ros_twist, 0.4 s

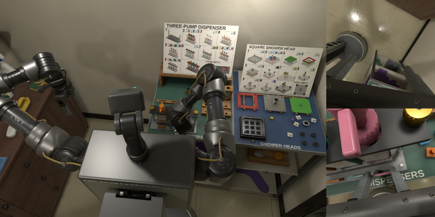R 441 -129 907, 49 -2 -87, -5 -100 0, 43. L 380 420 1166, 0 0 -100, 99 16 0, 110. Base. Camera -260 -150 2057, 58 11 -81, 11 -99 -6

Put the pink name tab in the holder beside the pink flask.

right_twist: {linear: {x: 0.014, y: 0.000, z: -0.020}, angular: {x: 0.00, y: 0.00, z: 0.00}}
right_gripper: {position: 0.037}
left_twist: {linear: {x: 0.000, y: 0.000, z: 0.000}, angular: {x: 0.00, y: 0.00, z: 0.00}}
left_gripper: {position: 0.110}
cmd_vel: {linear: {x: 0.000, y: 0.000}, angular: {z: 0.000}}
